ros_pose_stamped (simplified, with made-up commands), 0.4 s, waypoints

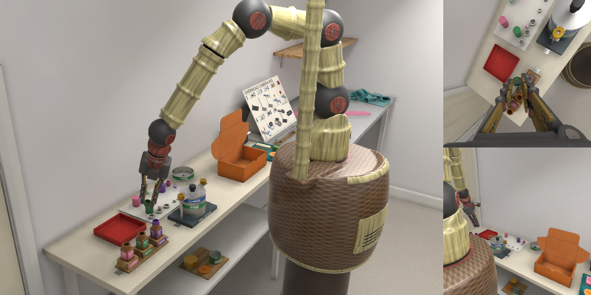R 355 494 175, 31 4 -95, -61 -76 -23, 19. Base. Camera -751 1131 913, 69 -60 -40, -65 -76 1
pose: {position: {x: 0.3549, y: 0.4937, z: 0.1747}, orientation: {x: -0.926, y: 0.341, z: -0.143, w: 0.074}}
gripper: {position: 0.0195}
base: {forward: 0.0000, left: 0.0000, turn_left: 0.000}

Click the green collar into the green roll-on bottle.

pose: {position: {x: 0.3161, y: 0.5483, z: 0.1322}, orientation: {x: -0.955, y: 0.295, z: -0.004, w: 0.001}}
gripper: {position: 0.0000}
base: {forward: 0.0000, left: -0.0001, turn_left: 0.000}
